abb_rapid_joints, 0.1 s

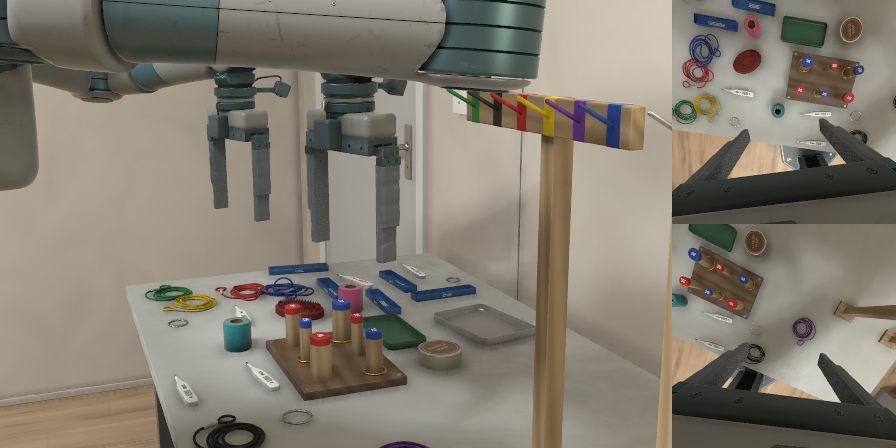R joints 83 51 -88 129 84 -90 78, 467 -234 1061, 0 0 -100, 0 -100 0, 128. L joints 73 38 -78 116 79 -97 76, 529 160 1038, 0 0 -100, 0 -100 0, 128. Torso joints 844. Base. Camera -159 -1069 1317, 57 79 -22, 81 -59 -2
T_ROB_R: MoveAbsJ [82.7,51.5,-87.7,129.2,84.3,-90.2,77.7], vmax, fine, tool0;
T_ROB_R: g_MoveTo 128.0;
T_ROB_L: MoveAbsJ [73.0,38.1,-77.5,116.2,78.7,-97.4,75.9], vmax, fine, tool0;
T_ROB_L: g_MoveTo 128.0;
Set_torso [843.6];
Set_base [0.0,0.0,0.0];

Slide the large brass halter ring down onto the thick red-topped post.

T_ROB_R: MoveAbsJ [82.7,51.4,-87.7,129.1,84.3,-90.2,77.6], vmax, fine, tool0;
T_ROB_L: MoveAbsJ [73.0,38.1,-77.5,116.1,78.7,-97.4,75.8], vmax, fine, tool0;
Set_base [11.0,50.9,-6.6];
